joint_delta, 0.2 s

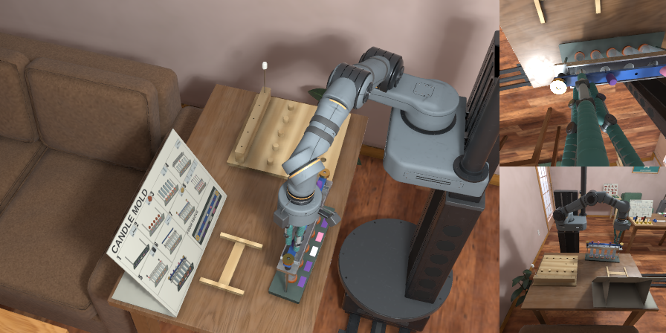R joints 11 -86 53 57 -23 81 23, 341 443 203, 0 3 -100, 48 -88 -2, 15. Torso joints 799. Base. Camera 241 1234 1498, 16 -60 -78, -97 -25 -1

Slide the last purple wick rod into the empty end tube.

R503500507501507492496493 B500500500
